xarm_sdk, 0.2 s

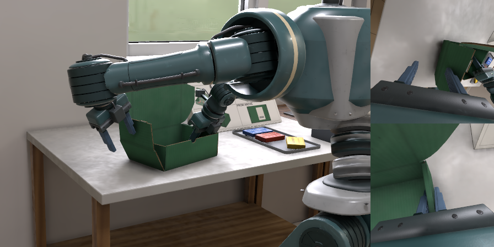R 538 -104 27, 56 1 -83, 5 -100 3, 12. L 505 205 95, 8 -48 -87, 3 -87 49, 67. Base. Camera -579 1004 465, 70 -67 -23, -69 -73 3
right.set_servo_cartesian([538.1, -104.5, 27.3, 178.0, -34.0, 4.2])
right.set_gripper_position(93)
left.set_servo_cartesian([505.4, 205.0, 94.9, 150.8, -3.1, 3.9])
left.set_gripper_position(515)
base.move(0.0, 0.0, 0.0)

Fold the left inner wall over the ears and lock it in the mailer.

right.set_servo_cartesian([538.9, -104.4, 22.2, 177.8, -34.7, 4.2])
left.set_servo_cartesian([511.7, 185.9, 104.6, 153.4, -6.2, 5.5])
left.set_gripper_position(524)
